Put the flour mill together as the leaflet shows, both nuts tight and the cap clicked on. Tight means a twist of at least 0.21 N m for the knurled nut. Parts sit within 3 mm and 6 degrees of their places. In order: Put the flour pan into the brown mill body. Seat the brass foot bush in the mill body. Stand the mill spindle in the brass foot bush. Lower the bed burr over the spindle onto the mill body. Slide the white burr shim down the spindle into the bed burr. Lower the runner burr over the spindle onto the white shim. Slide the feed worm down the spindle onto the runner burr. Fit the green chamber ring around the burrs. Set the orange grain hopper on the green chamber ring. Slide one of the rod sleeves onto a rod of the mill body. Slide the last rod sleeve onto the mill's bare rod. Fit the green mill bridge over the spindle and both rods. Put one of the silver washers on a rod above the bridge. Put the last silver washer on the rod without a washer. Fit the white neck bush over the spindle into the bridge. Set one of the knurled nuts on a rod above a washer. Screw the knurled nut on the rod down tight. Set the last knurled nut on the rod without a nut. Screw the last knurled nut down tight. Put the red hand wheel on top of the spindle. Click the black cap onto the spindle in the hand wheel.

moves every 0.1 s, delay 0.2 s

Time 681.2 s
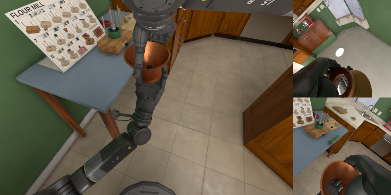C552 R499553325488599505523497597096t516484621i521613620m504607625r487606622l472604603e577514294 L499564325500400500461500408067t516494624i520411625m504414625r488417621l472415609e434629254 E504545

Rt496512503 L500499499t500503500i500498500m500498500r500497500l501499500
Lt499508500i500493500m500491500r500488500l500490497
Lt499512499i500490500m500483500r500485500l500485495
Lt500511499i501488499l499486495
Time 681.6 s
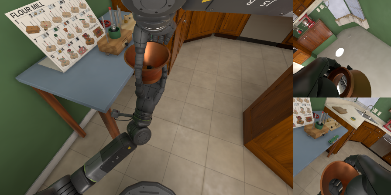C552 R499554325489599506523497597096t515483621i521613621m504607625r487606622l472604603e577514294 L499564325500400500461500408074t516498624i520407625m504410625r488413621l473412609e434629254 E504545

Li501494499m500493500r500491500
Lt500503500i500499500l500498499
Rt499512502r501497501 Lm500501500
hold
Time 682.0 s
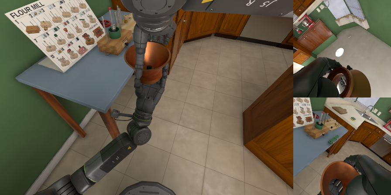C552 R499554325489599506523497597096t514483621i521613621m504607625r487606622l472604603e577514294 L499564325500400500461500408096t515510623i521395624m504395625r488398622l472398604e434629254 E504545

hold
hold
hold
Rt497509502i500490503m501493501r501496501
